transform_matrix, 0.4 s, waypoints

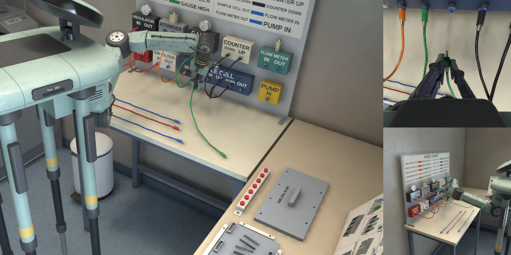R 784 19 124, 19 28 -94, 38 -90 -20, 11. Base. Camera -470 -1130 984, 62 57 -54, 71 -70 8
matrix: 0.905 0.380 0.193 0.784 0.319 -0.904 0.284 0.019 0.283 -0.195 -0.939 0.124; gripper: 0.011
base: 0.000 0.000 0.000

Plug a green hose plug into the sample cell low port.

matrix: 0.941 0.264 0.214 0.838 0.189 -0.930 0.316 0.039 0.283 -0.257 -0.924 0.116; gripper: 0.000
